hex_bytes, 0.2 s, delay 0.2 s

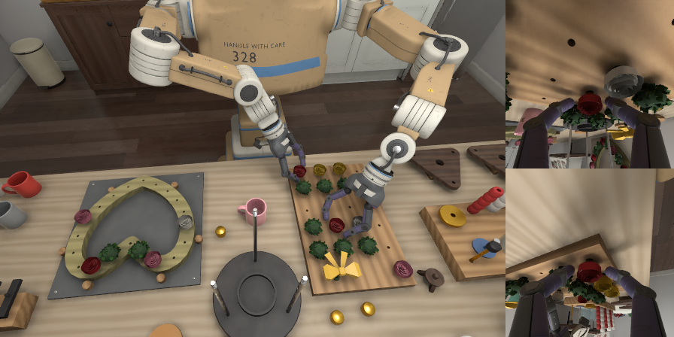R 131 610 470, 51 83 -23, 41 0 91, 46, tips 0 -31 146, 0 31 146. L 210 610 297, -43 83 -37, 65 0 -76, 47, tips 0 32 146, 0 -32 146. Base. Camera 655, -1 79 62, 100 1 0

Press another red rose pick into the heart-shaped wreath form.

800800800800800800BD080082E8008007E1800800800800800800800B9C8007DB80080081E800800800800
